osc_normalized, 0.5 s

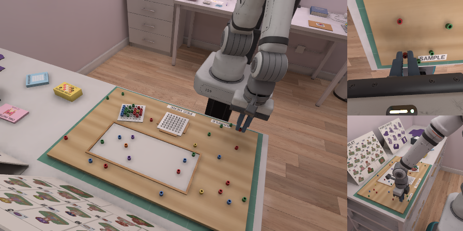R 415 135 54, 0 0 -100, 6 -100 0, 9. Camera 944 99 528, -68 -26 -69, -43 90 8

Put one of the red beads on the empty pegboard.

[0.157, -0.334, 0.078, 0.000, 0.000, 0.000, 0.89]
